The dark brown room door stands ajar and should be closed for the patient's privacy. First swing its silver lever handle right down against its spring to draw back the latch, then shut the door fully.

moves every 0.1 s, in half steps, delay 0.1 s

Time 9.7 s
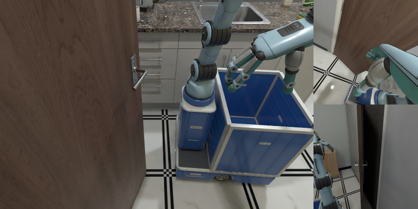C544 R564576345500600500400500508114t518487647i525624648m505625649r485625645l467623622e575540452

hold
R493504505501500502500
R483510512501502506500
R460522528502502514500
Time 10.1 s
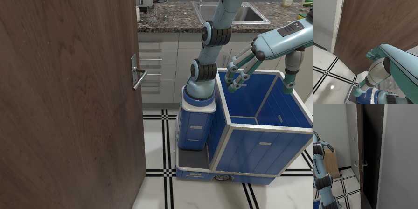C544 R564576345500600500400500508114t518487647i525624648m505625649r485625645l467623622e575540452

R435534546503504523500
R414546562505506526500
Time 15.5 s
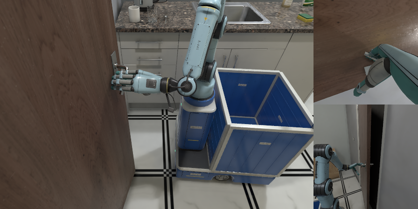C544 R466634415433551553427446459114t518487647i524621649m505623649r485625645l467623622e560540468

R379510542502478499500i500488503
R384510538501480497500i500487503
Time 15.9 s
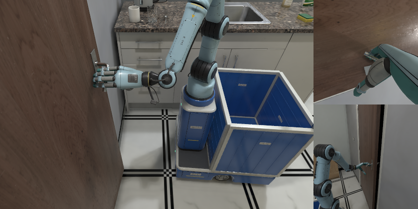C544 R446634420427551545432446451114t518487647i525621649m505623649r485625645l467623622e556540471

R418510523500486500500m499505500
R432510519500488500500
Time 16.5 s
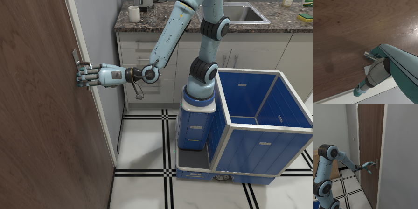C544 R430634422423551538437446444114t518487647i525621649m505624649r485625645l467623622e550542471

Rm499506499
hold
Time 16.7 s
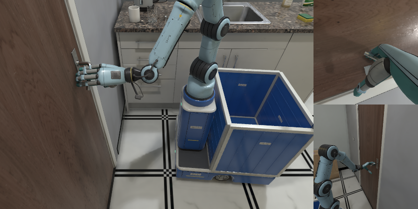C544 R429634422422551538437446444114t518487647i525621649m505623649r485625645l467623622e550542471

Rm498507499
hold
R497510508499500498500
R499504503495500498500m498508499
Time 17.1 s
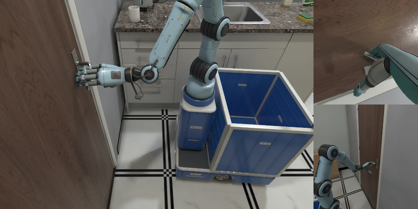C544 R429634422422551537438446444114t518487647i525621649m505623649r485625645l467623622e550542471

R499498494488500499500
R499482478475502498500
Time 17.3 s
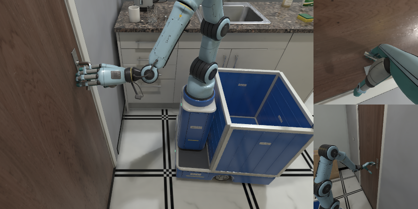C544 R429634422422551537438445444114t518487647i525620649m505623649r485625645l467623622e550542471

R502464464464502498500m499509499
R502446460456500500500
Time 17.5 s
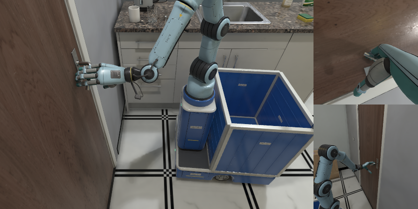C544 R429633420423554534437442449114t518487647i525618650m504623649r485624645l467623622e550542472

R503436462454500499500m500510499
R505432472452500499500m500510499
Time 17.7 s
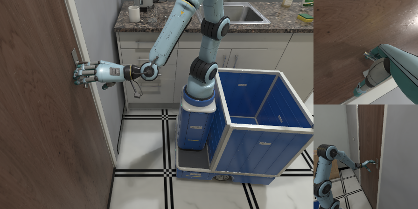C544 R430629416423558527436436457114t518487647i525617650m504623649r485625645l467623622e552541472

R508428479452500499500
R515428489450498500500m500510498
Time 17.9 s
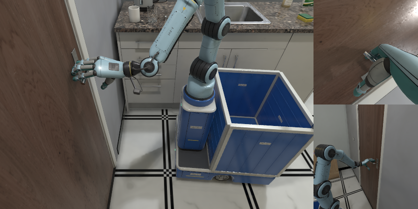C544 R430624413424562519436431466114t518487647i524615651m504624650r485625645l467623622e554540474

R524428496452498499500
R546428501456498500500i500507499m501503499
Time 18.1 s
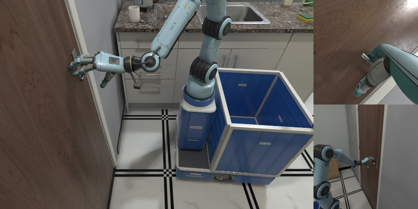C544 R431618412424564510436427476114t518487647i524610652m504632648r485625645l467623622e557540477

R572432505462498499500i501513497m501494501
R595440506471498499500i501513497m501492501
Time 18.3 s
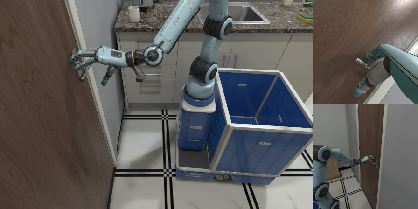C544 R435612411424565502436425485114t518487647i525614651m504633648r485625645l467623622e562539482

R607450505478500501500m500493501
R607466505
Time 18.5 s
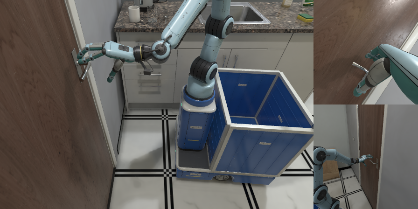C544 R443607412424565496436424491114t518487647i525620650m505627649r485625645l467623622e569538488

R598476505494500501500
R576486504
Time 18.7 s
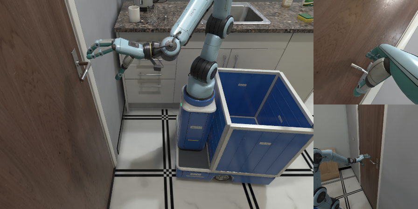C544 R452604412423564494436423494114t518487647i525623649m505625649r485625645l467623622e574539494

R553492501
R529496501
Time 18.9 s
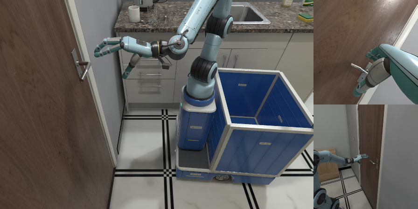C544 R458603412423564493437423494114t518487647i525623649m505625649r485625645l467623622e577539499

hold
hold
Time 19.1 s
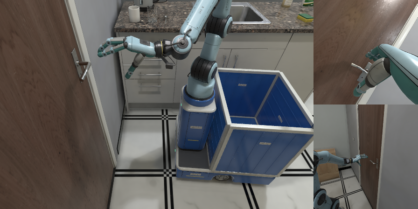C544 R460603412423564493437423494114t518487647i525623649m505625649r485625645l467623622e578539502

hold
hold
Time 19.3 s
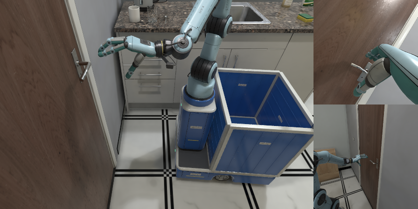C544 R461603412423564493436423494114t518487647i525623649m505625649r485625645l467623622e578539502

hold
hold
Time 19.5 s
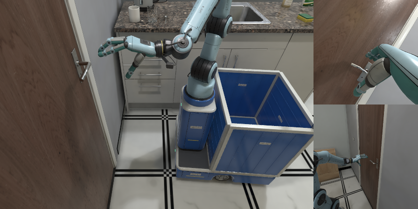C544 R461603412423564493436423494114t518487647i525623649m505625649r485625645l467623622e578539502

hold
hold
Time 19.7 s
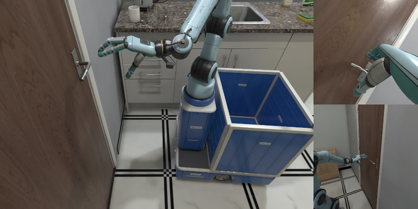C544 R461603412423564493436423494114t518487647i525623649m505625649r485625645l467623622e578539502

hold
hold
